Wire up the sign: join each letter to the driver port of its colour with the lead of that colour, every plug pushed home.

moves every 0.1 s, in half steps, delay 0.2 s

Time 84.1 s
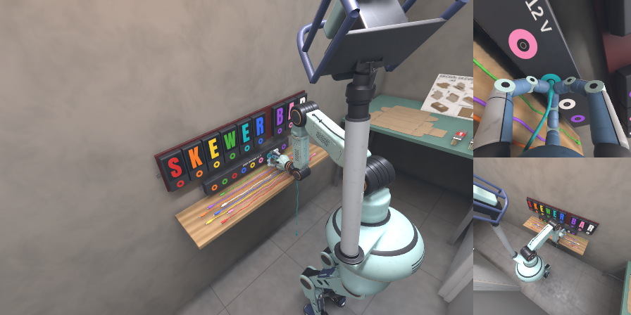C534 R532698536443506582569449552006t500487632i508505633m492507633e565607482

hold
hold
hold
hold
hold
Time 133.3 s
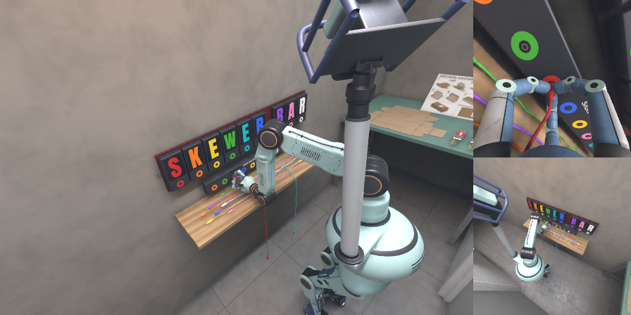C534 R477698492437504578566450556006t500488632i509505632m490506632e525609445

hold
hold
hold
hold
hold
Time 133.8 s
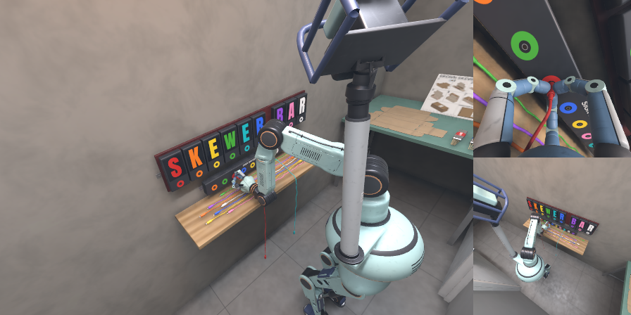C534 R477698492437504578566450556006t500488632i509505632m490506632e525609445

hold
hold
hold
hold
hold
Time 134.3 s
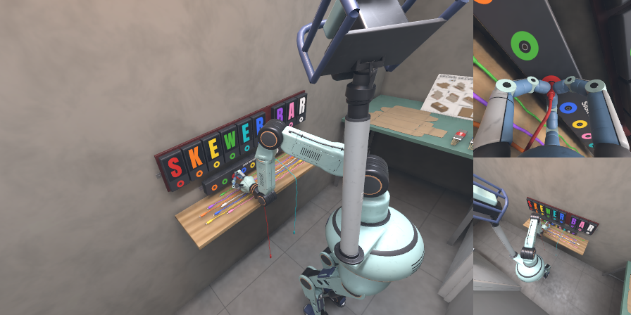C534 R477698492437504578566450556006t500488632i509505632m490506632e525609445

hold
hold
hold
hold
hold
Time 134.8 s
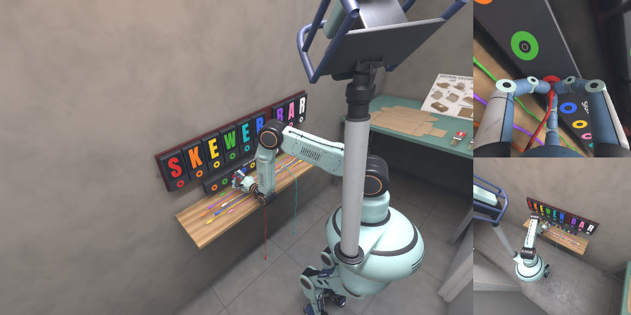C534 R477698492437504578566450556006t500488632i509505632m490506632e525609445

hold
hold
hold
hold
hold
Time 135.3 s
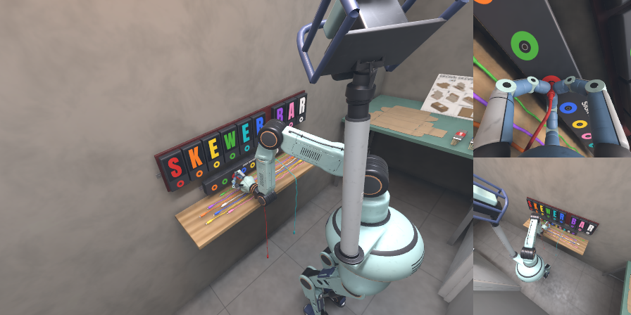C534 R477698492437504578566450556006t500488632i509505632m490506632e525609445

hold
hold
hold
hold
hold
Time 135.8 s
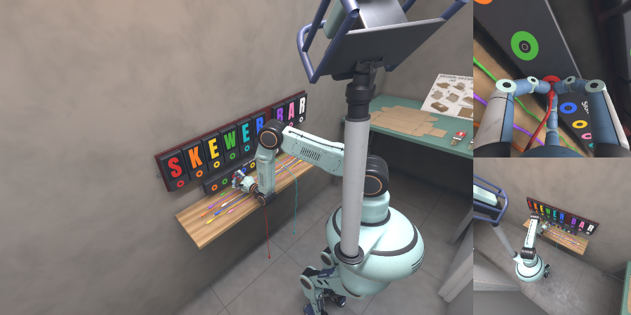C534 R477698492437504578566450556006t500488632i509505632m490506632e525609445

hold
hold
hold
hold
hold
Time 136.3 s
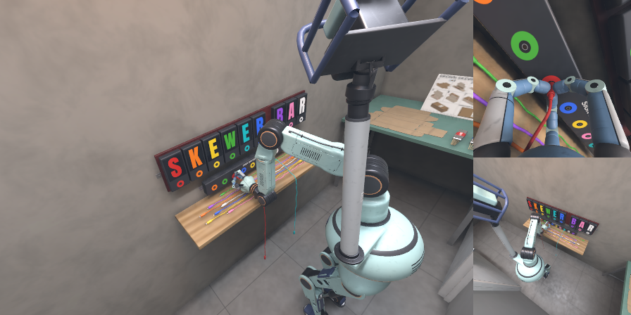C534 R477698492437504578566450556006t500488632i509505632m490506632e525609445

hold
hold
hold
hold
hold
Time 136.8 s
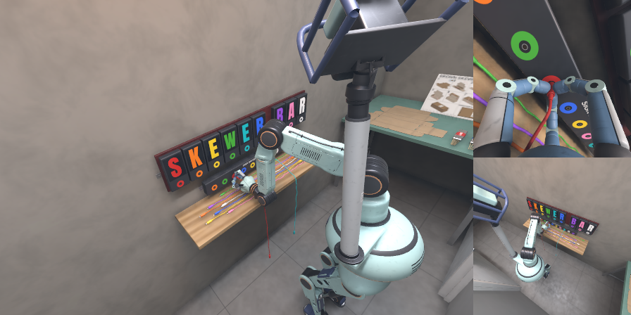C534 R477698492437504578566450556006t500488632i509505632m490506632e525609445

hold
hold
hold
hold
hold
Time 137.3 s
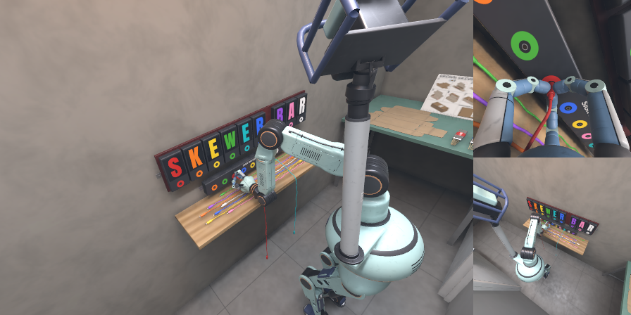C534 R477698492437504578566450556006t500488632i509505632m490506632e525609445

hold
hold
hold
hold
hold
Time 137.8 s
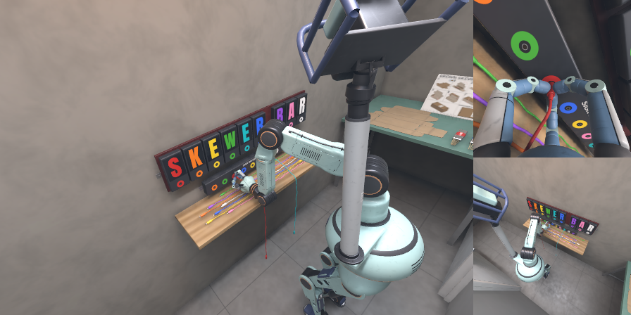C534 R477698492437504578566450556006t500488632i509505632m490506632e525609445

hold
hold
hold
hold
hold
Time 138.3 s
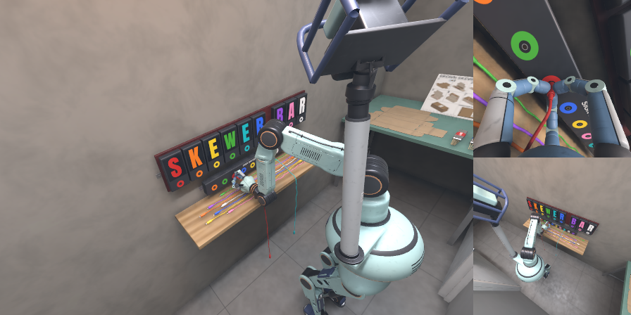C534 R477698492437504578566450556006t500488632i509505632m490506632e525609445

hold
hold
hold
hold
hold
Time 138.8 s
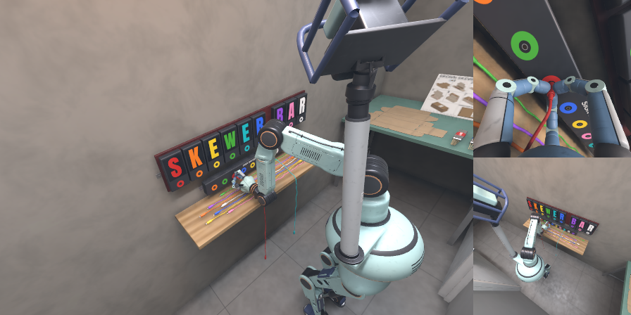C534 R477698492437504578566450556006t500488632i509505632m490506632e525609445

hold
hold
hold
hold
hold
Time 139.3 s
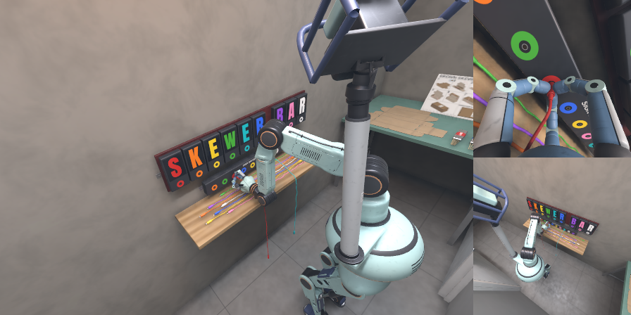C534 R477698492437504578566450556006t500488632i509505632m490506632e525609445

Rt500514489i481490482m519489483
Rt500501499i498499499m503499499
Rt500498500i501501500m499501500
Rt500496500i503502500m497502500
Rt500493500i507504500m494503500
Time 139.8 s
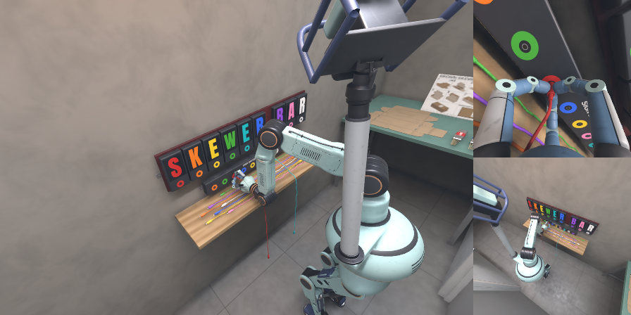C534 R477698492437504578566450556007t500487632i509505632m490506632e525609445

Rt500493500i508505500m494503500
Rt500497500i505503500m496502500
hold
R503500496
R510500488
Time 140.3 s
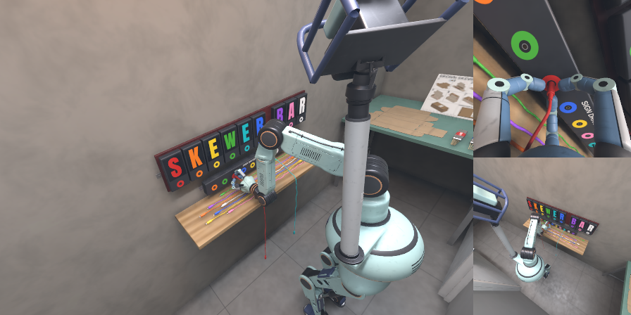C534 R477698492437504578566450556023t500480632i517509632m483509632e525609445

R520496475
R530486465
R535472459
R536452465498502500500
R539444486492504497500
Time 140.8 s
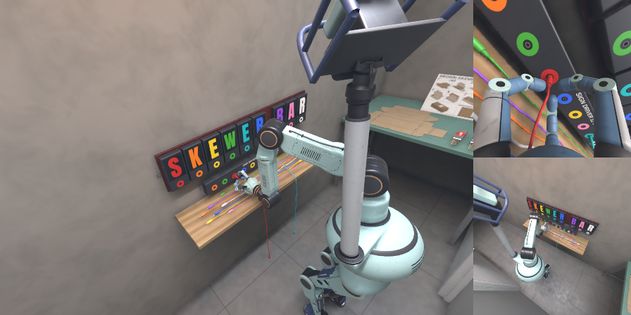C534 R481697487437504577566450556023t500480632i517509632m483510632e524607442

R542456515485508495500
R550474543479512494500
R554490566473516493500
R558498577468518495500
R562504579468520497500
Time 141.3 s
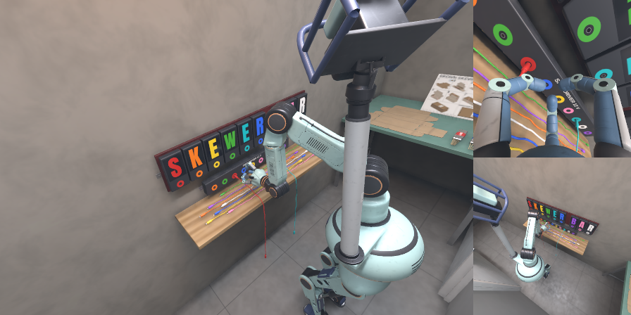C534 R493686487441515580567454558023t500480632i517509632m483510632e532590441

R562504575468520497500
R565504570468518495500
R573504563469518493500
R576506555469520493500
R581508552468520495500
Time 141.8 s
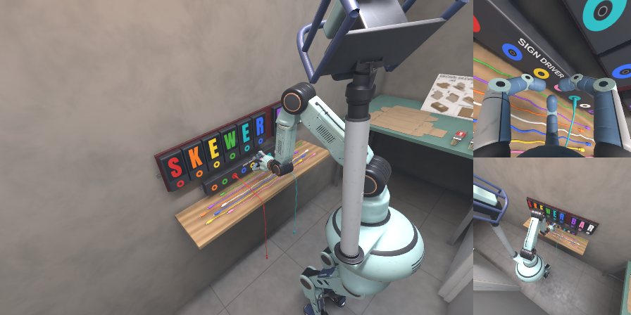C534 R512688509458543580576469557023t500480632i517509632m483510632e550576450

R581510550468518495500
R582510554466520494500
R582508554468520495500
R584510555468520495500
R586510555468522497500
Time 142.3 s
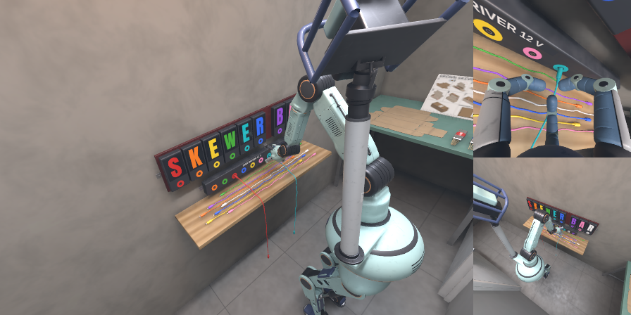C534 R535691524474568569585482549023t500480632i517509632m483510632e566567454

R588510555468522497500
R587510551470520497500
R589512547468520497500
R591514538468518497500
R594514532468518497500
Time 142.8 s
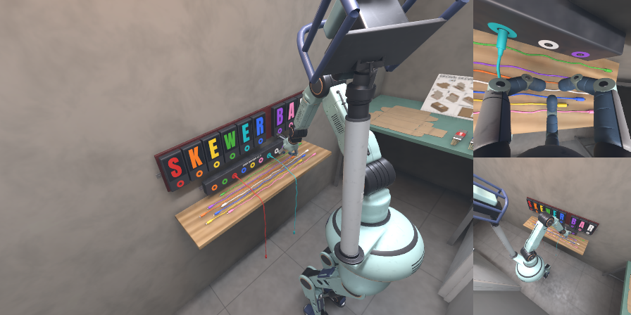C534 R559694538488586550593492536023t500480632i517509632m483510632e578567460

R595514528470520497500
R593514526470520497500
R593514526468520499500
R593512528468520499500
R589512527470518497500
